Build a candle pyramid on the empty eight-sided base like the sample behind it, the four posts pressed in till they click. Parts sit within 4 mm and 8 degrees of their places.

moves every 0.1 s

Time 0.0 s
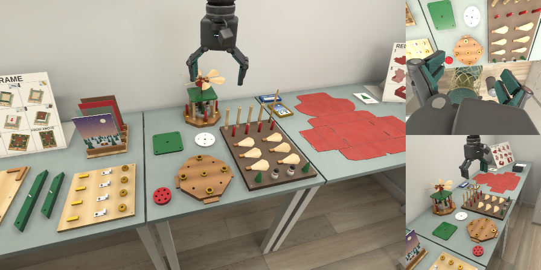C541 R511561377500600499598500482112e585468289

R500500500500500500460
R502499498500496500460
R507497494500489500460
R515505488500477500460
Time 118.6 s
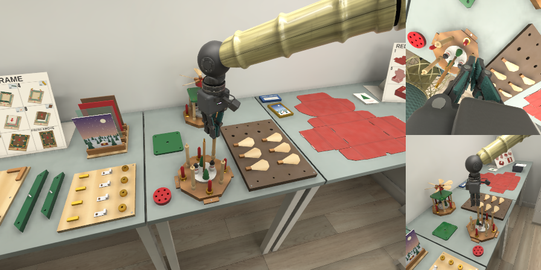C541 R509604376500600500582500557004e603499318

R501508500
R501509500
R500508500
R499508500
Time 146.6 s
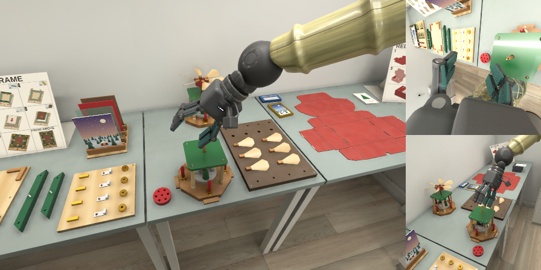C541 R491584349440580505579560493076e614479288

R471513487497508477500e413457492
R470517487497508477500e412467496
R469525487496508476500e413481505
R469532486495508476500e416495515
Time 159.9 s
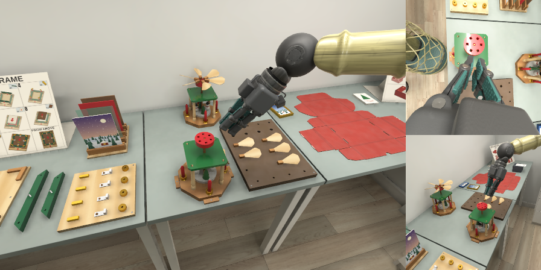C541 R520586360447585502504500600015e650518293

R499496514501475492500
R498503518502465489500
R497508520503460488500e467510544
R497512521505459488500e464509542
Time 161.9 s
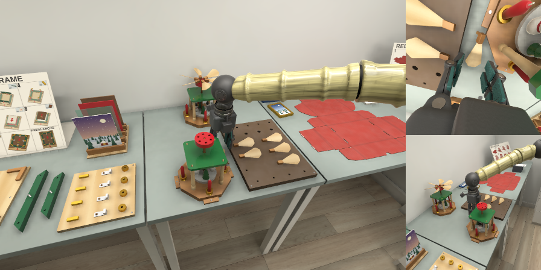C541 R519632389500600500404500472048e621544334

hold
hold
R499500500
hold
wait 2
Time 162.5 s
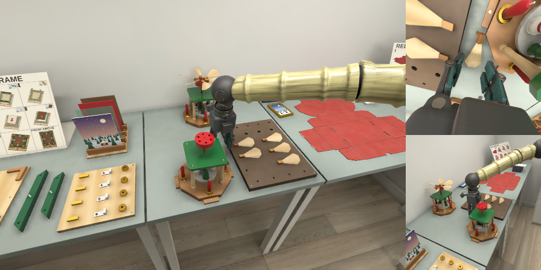C541 R519632389500600500404500472048e621544334

R500506500
R499513501
R499516501500499500500
R500514500e499509503
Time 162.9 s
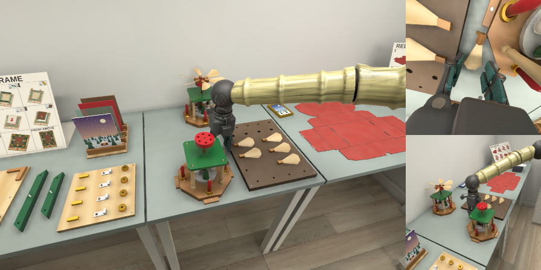C541 R518637389500600500404500472048e620546335

R500510499e500508502
R500507499e499506502
R500504500
R500503500
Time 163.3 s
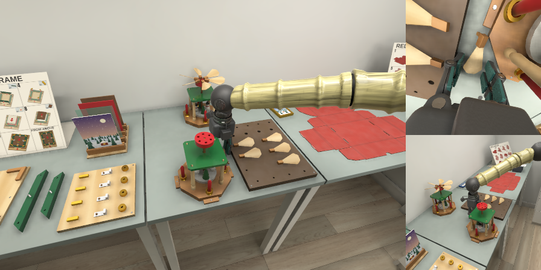C541 R518640389500600500404500472048e621549335

R500501500
hold
R499500500500500500486
hold
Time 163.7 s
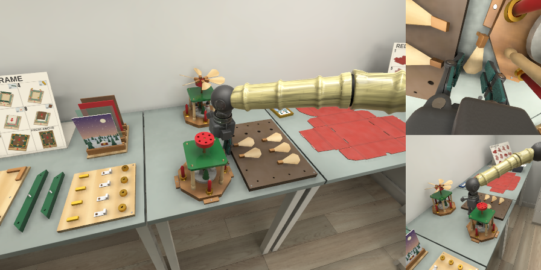C541 R518640389500600500404500472044e620549335

hold
hold
R500501500
R500501500500500500495
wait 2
R500492500
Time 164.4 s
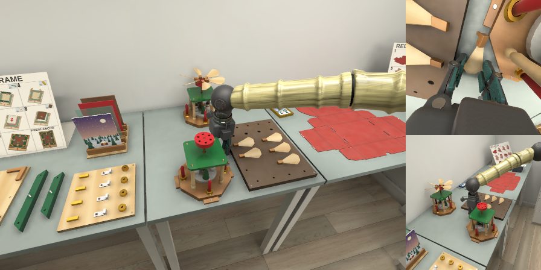C541 R518640389500600500404500472038e620549335

R500480500
R499464500e502483494
R499454499500501500500e503480492
R500445500500503500500e501474490
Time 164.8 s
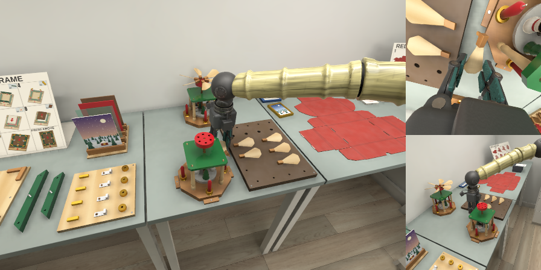C541 R518627389500600500404500472038e621542333

R500442501500507499500e498471490
R497449503499521500500e494471492
R496462505499535500500e491473494
R496478507500541500500e489478496
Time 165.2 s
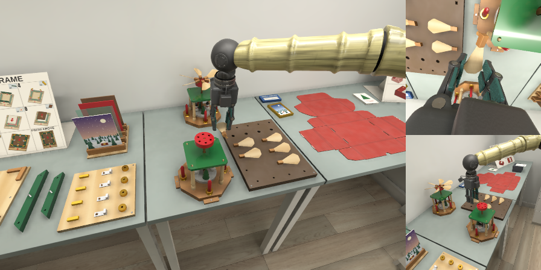C541 R518605390500600500400500502038e619530329

R496490507500542500500e489483498
R495498506500542500500e489487500
R495503506500543500500e489488500
R496511506500543500500e488490501
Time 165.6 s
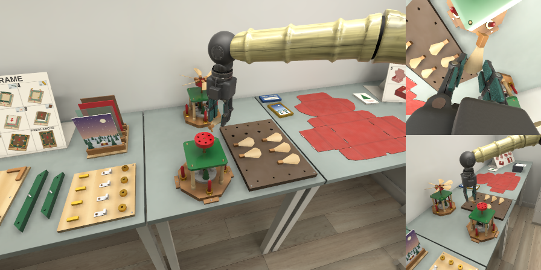C541 R516603393500600500421500561038e615523329

R496517507501543500500e488493503
R496527507501543500500e487497506
R496538506500541500500e487503508
R497550504500530500500e489512511
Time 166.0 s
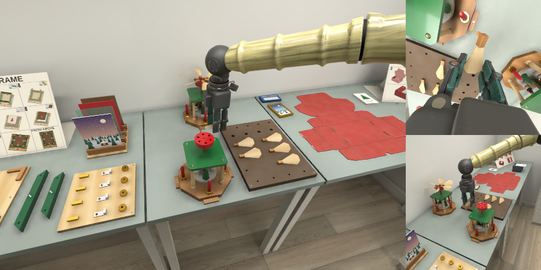C541 R514615396500600500472500596038e609522331

R499554502500518500500e492518513
R500545501501508500500e495517511
R500532500e498514508
R499519499e500509504
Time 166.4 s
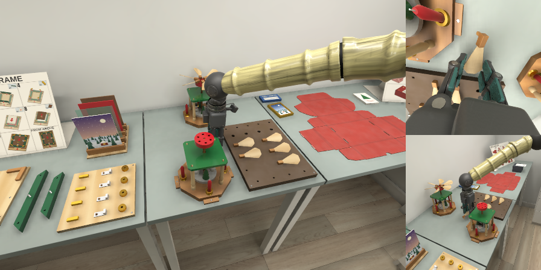C541 R514634397501600500489500599038e606530336

R500512499500500500500
R500509500
R500508500
R500506500
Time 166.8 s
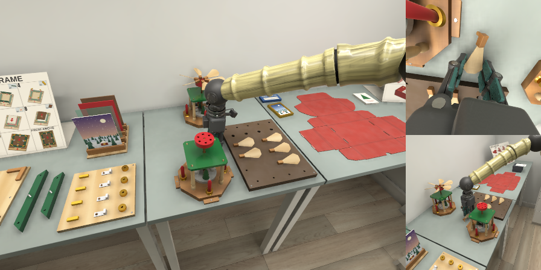C541 R514639397501600500489500599038e605531337

R500503500
R499501500
hold
hold
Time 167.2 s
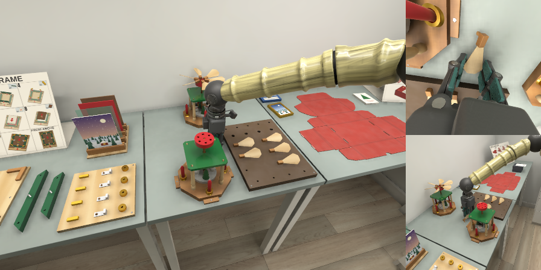C541 R514640397501600500489500599038e605532338

hold
R500500499500500500512
hold
hold
hold
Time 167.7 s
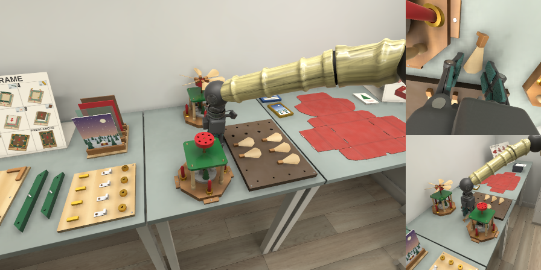C541 R514640396501600500489500599050e605532337

R500494500
R500484500
R495477501496501507478
R487476502488503519500e528528498
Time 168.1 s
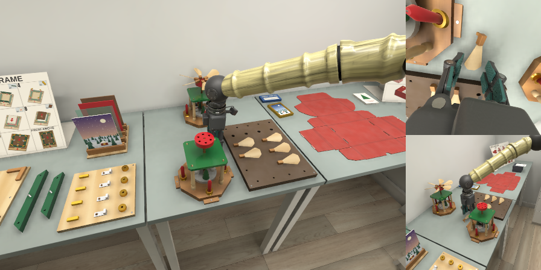C541 R513634397497600498489502599048e607530336

R482480504481504530500e537552501
R479486505477505536500e536569503
R479490505478505536500e529574503
R481495505482505532500e521567501
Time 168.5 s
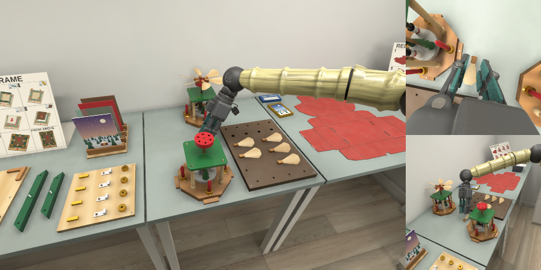C541 R504627398452583472489526596028e620556337

R487499504488504523500e513551500
R493504502494502513500
R497505500497501506500
R498504499
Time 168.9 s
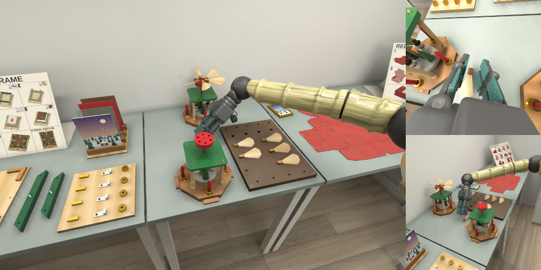C541 R501628399434566465486535593028e624571337

hold
hold
hold
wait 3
R498506498501500498500
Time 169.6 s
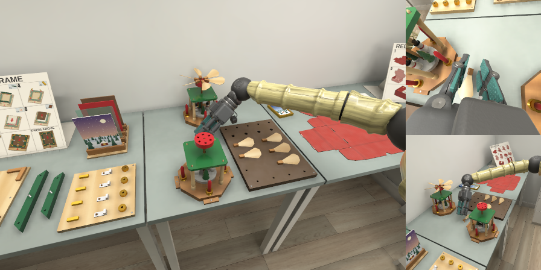C541 R501629399434566465486535593028e624571337

R496513495502500497500
R496514494502500498500
R497512495
R499508497
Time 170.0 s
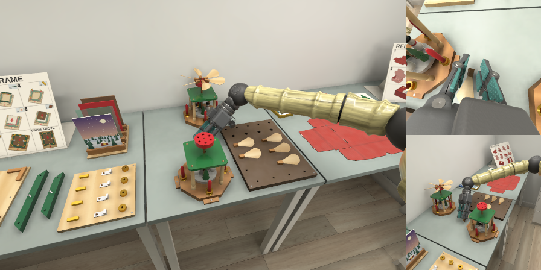C541 R499634397435569466487533593028e624571337

R499505498
R499503499
R499502499
hold
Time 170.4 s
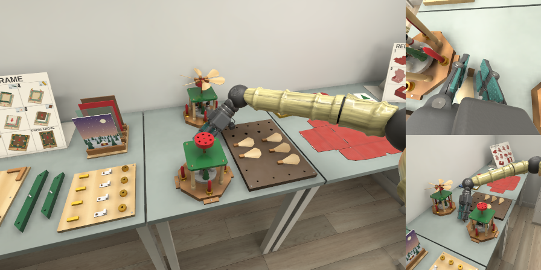C541 R499636397435569466487533593028e624572337

R500500499500500500481
hold
hold
hold
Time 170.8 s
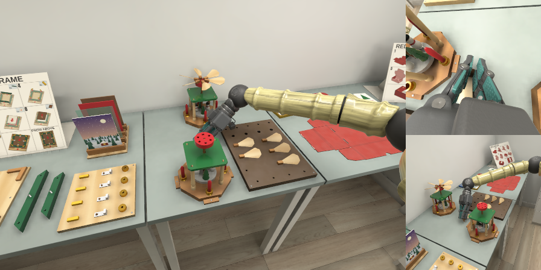C541 R499635397435568466487533593012e624572337

R499502500
hold
R499501500500500499497
R499501500500500499497
hold
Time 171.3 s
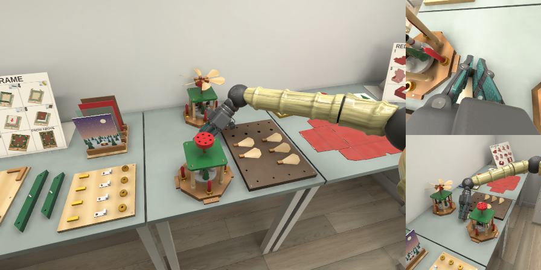C541 R499635397436569466487534593012e623571337

hold
hold
R499491500
R500478499
R501459496502501499500e508479493
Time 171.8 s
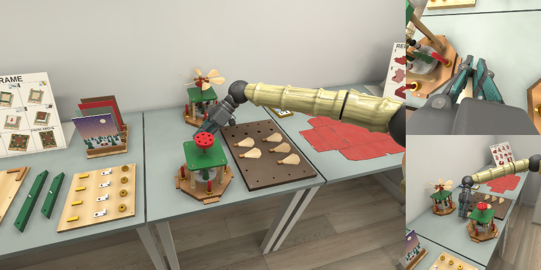C541 R499629396436569466487533593012e624569337

R501447492503502499500
R503441485504504498500
R504440478505507497500e519454478
R505441471507509496500e523452471
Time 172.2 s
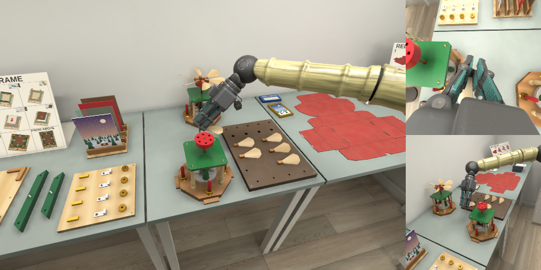C541 R501604389437574477496527596012e630552330

R507445465508510495500
R508451460509511494500
R509458457510512493500e520446456
R509468454510513493500e518454456
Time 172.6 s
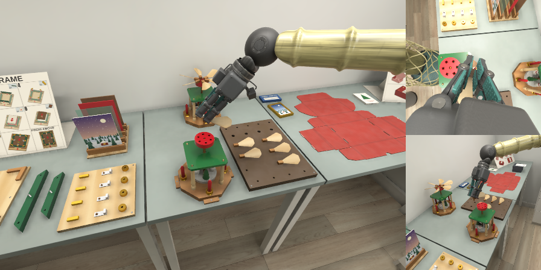C541 R504584371442581499515512598012e640529313

R510478454510513492500e513455456
R508493463508511493500e506462465
R505508475505508495500
R502514488
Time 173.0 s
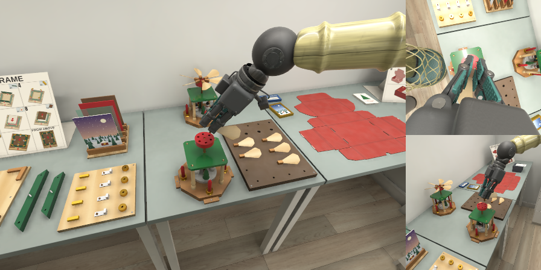C541 R507583357450585517530499595012e643513298

R501511496500501499500
R500507500
R499503500
hold
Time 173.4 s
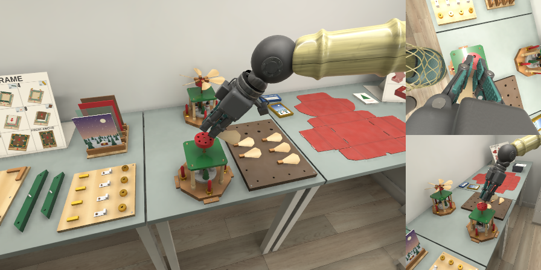C541 R507586357450585517531499595012e643512298

R500501500
hold
hold
hold
R499501500498499499500
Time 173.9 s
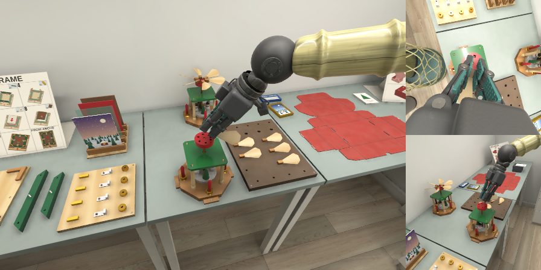C541 R507586357450585517531499595012e643512298

R499503501496499498500
R499504501
R500504501
R500503500
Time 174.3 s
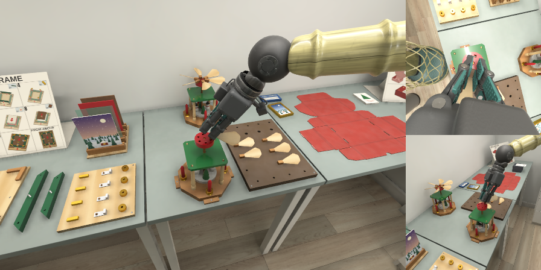C541 R507587357452587513530502595012e642513300

R500504500
R500505500
R500505500
R500505500
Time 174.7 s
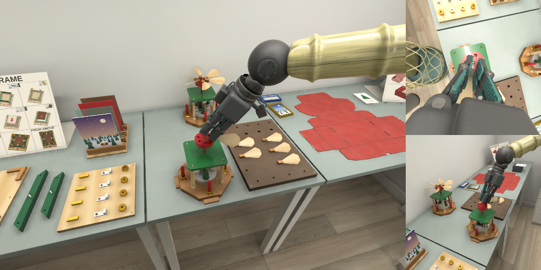C541 R507589357452587513530502595012e641513300

R500505500
R500503500
hold
hold
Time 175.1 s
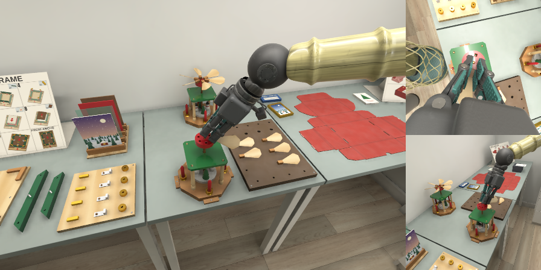C541 R507591357452587513530502595012e641514300

R500500500500500500508
hold
hold
hold
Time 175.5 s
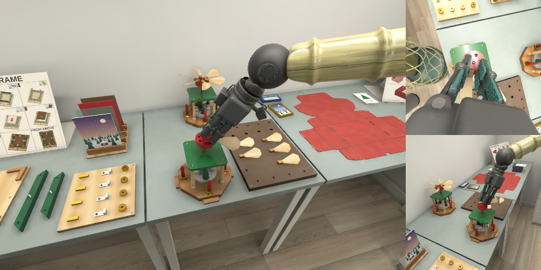C541 R507591357452587513530502595020e641514300

R499495500
R499487500e501500499
R504479503500497500504
R513475509500493500500
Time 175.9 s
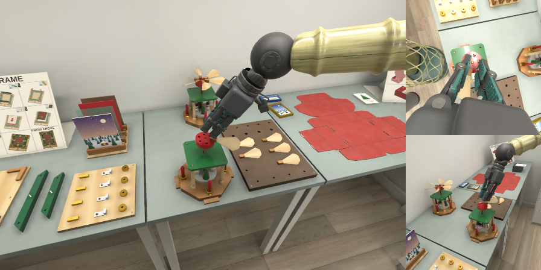C541 R509584358451587512527502596023e643514300

R525484518500487501500
R537501527500481502500
R543521532501478502500e523551508
R541536530501479502500e518551510
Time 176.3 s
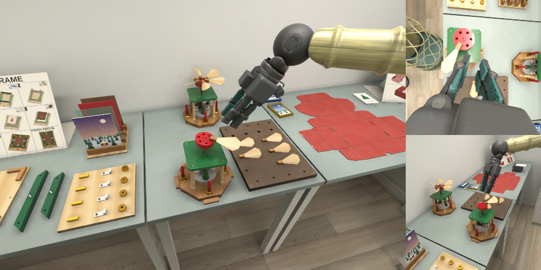C541 R524587369448585498499501600024e651529300

R533547525500482502500e512546511
R526554520500485501500e507540511
R520558515501489500500e504535510
R514559510501493500500e503531508
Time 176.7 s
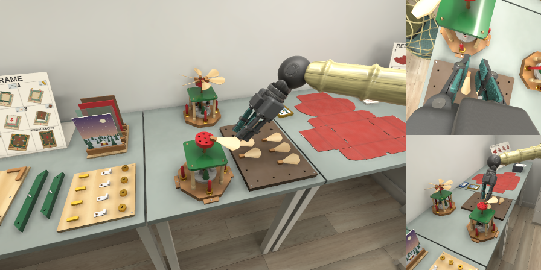C541 R535610377447584488479501598024e655547305

R508551505500496500500e503526506
R503538502
R501525500
R500514499
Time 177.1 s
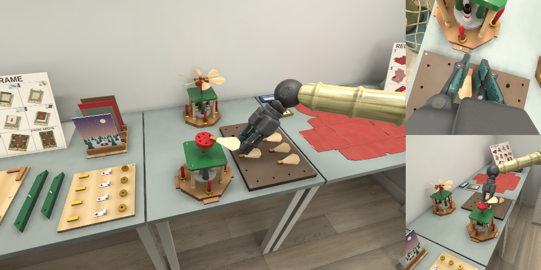C541 R537626378447584486477501597024e655556307

R499507500
R499503500
hold
R500500499
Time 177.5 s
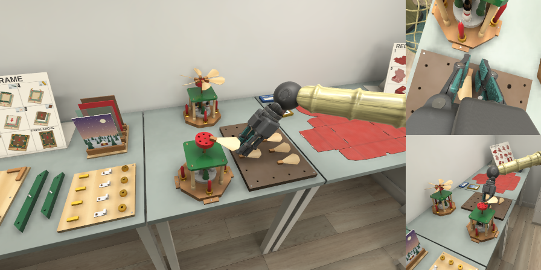C541 R537627378447584486477501597024e655556307

hold
hold
hold
R500507500
R500514500501500500500
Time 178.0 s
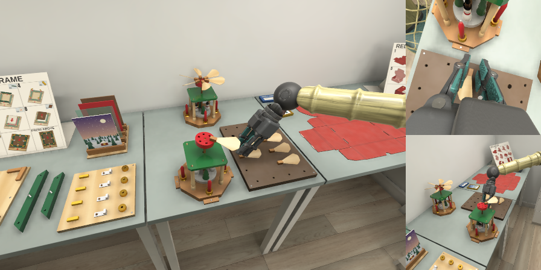C541 R537628378448584487477501597024e655557308

R500514500
R500508501
R500504500
hold
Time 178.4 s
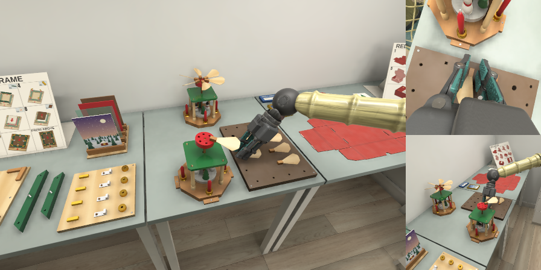C541 R537632378447584487477500597024e655558308

hold
R499500500500500500485
hold
hold
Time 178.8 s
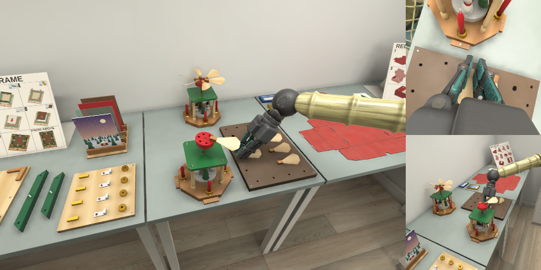C541 R537633378447584487477500597012e655558308

R500500500
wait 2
R500492500
R500482500500499500500e500494498
R498468499500497500500e500492498
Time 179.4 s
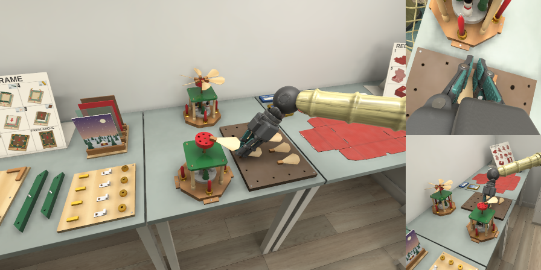C541 R537629378447584487476500597012e655557307

R495458498500493500500
R488449494500480500500
R480446490499466500500e472483526
R475450489499458500500e462488536
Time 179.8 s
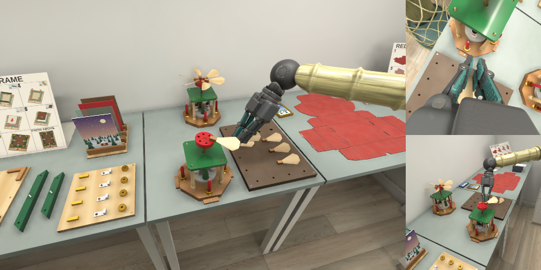C541 R533608376453584473450500587012e650550312

R474459488499454500500e455490540
R475466487499453500500e452491539
R474470487499453500500e448488537
R474474487499453500500e446482532
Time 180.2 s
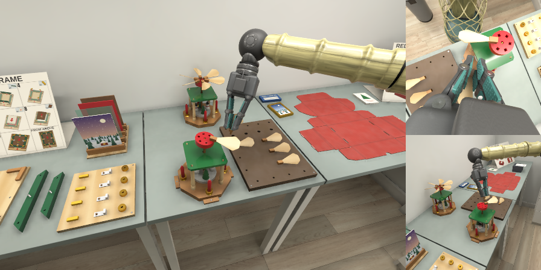C541 R523592371480584449407500536012e630546328

R474477487499453500500e442461523
R475479488499453500500e437442513
R475481488500454499500e435433503
R475484489500454499500e438442498
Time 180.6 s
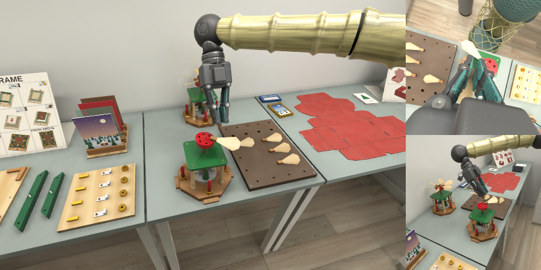C541 R512583366517583447405500469012e605524334

R476487490499454499500e448465501
R477492490499454500500e454473499
R477497491500456500500e461478498
R481502492500465500500e475493502
